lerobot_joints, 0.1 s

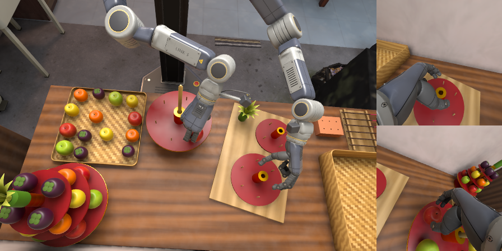R joints -28 74 -69 38 26 -91 92, 571 146 147, 0 0 -100, 87 -49 0, 48, tips 14 13 124, 24 76 125, 5 77 125, -10 43 56, -22 42 50. L joints 52 60 -64 47 78 -39 21, 696 399 121, 33 -55 -77, -86 -51 0, 70, tips 15 -4 125, 24 -89 126, 7 -89 125, -10 -41 66, -22 -39 60. Torso joints 616. Base. Camera 820 94 809, -37 3 -93, -6 100 6
{"right_j1.pos": -28.4, "right_j2.pos": 74.2, "right_j3.pos": -68.5, "right_j4.pos": 38.0, "right_j5.pos": 26.4, "right_j6.pos": -91.5, "right_j7.pos": 92.4, "right_grip.pos": 50, "right_thumb_x.pos": 14.4, "right_thumb_y.pos": 13.4, "right_thumb_z.pos": 124.1, "right_index_x.pos": 24.4, "right_index_y.pos": 75.8, "right_index_z.pos": 125.3, "right_middle_x.pos": 5.4, "right_middle_y.pos": 76.7, "right_middle_z.pos": 124.7, "right_ring_x.pos": -9.9, "right_ring_y.pos": 42.9, "right_ring_z.pos": 55.7, "right_little_x.pos": -21.9, "right_little_y.pos": 41.6, "right_little_z.pos": 50.5, "left_j1.pos": 52.1, "left_j2.pos": 60.1, "left_j3.pos": -64.3, "left_j4.pos": 47.3, "left_j5.pos": 77.7, "left_j6.pos": -38.9, "left_j7.pos": 20.6, "left_grip.pos": 72, "left_thumb_x.pos": 14.9, "left_thumb_y.pos": -4.4, "left_thumb_z.pos": 124.6, "left_index_x.pos": 23.6, "left_index_y.pos": -89.0, "left_index_z.pos": 125.6, "left_middle_x.pos": 6.6, "left_middle_y.pos": -89.1, "left_middle_z.pos": 125.2, "left_ring_x.pos": -10.0, "left_ring_y.pos": -40.6, "left_ring_z.pos": 66.1, "left_little_x.pos": -21.7, "left_little_y.pos": -38.7, "left_little_z.pos": 59.7, "t1.pos": 615.7, "forward.pos": 0.0, "left.pos": 0.0, "turn_left.pos": 0.0}

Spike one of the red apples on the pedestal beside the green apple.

{"right_j1.pos": -25.9, "right_j2.pos": 78.4, "right_j3.pos": -68.0, "right_j4.pos": 40.6, "right_j5.pos": 28.5, "right_j6.pos": -96.0, "right_j7.pos": 90.1, "right_grip.pos": 66, "right_thumb_x.pos": 14.4, "right_thumb_y.pos": 4.4, "right_thumb_z.pos": 124.1, "right_index_x.pos": 24.4, "right_index_y.pos": 87.8, "right_index_z.pos": 125.3, "right_middle_x.pos": 5.4, "right_middle_y.pos": 87.7, "right_middle_z.pos": 124.7, "right_ring_x.pos": -9.9, "right_ring_y.pos": 41.9, "right_ring_z.pos": 57.7, "right_little_x.pos": -21.3, "right_little_y.pos": 41.2, "right_little_z.pos": 50.7, "left_j1.pos": 52.1, "left_j2.pos": 60.1, "left_j3.pos": -64.3, "left_j4.pos": 47.3, "left_j5.pos": 77.6, "left_j6.pos": -38.8, "left_j7.pos": 20.7, "left_grip.pos": 72, "left_thumb_x.pos": 15.0, "left_thumb_y.pos": -3.8, "left_thumb_z.pos": 124.7, "left_index_x.pos": 23.4, "left_index_y.pos": -88.7, "left_index_z.pos": 125.5, "left_middle_x.pos": 6.5, "left_middle_y.pos": -88.7, "left_middle_z.pos": 125.2, "left_ring_x.pos": -10.1, "left_ring_y.pos": -40.5, "left_ring_z.pos": 65.7, "left_little_x.pos": -21.4, "left_little_y.pos": -38.6, "left_little_z.pos": 59.7, "t1.pos": 616.0, "forward.pos": -0.1, "left.pos": 0.0, "turn_left.pos": 0.0}
